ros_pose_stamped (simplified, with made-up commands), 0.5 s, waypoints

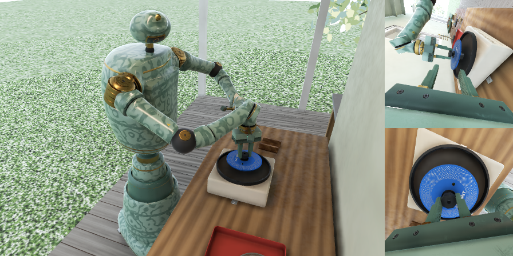R 530 -67 157, 1 1 -100, -83 -56 -1, 32. L 466 116 183, 30 -95 -12, -3 11 -99, 48. Base. Camera 683 -1037 837, -33 80 -50, 93 37 0
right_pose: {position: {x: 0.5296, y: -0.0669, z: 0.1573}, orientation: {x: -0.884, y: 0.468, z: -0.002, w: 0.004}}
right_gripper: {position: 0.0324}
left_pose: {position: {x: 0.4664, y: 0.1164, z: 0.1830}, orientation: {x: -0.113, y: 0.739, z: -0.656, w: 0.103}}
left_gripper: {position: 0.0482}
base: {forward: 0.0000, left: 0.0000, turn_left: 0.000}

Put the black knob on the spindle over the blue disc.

right_pose: {position: {x: 0.5299, y: -0.0655, z: 0.1540}, orientation: {x: -0.544, y: 0.839, z: 0.004, w: 0.006}}
right_gripper: {position: 0.0000}
left_pose: {position: {x: 0.4678, y: 0.1167, z: 0.1823}, orientation: {x: -0.114, y: 0.738, z: -0.657, w: 0.103}}
base: {forward: 0.0001, left: 0.0001, turn_left: 0.000}
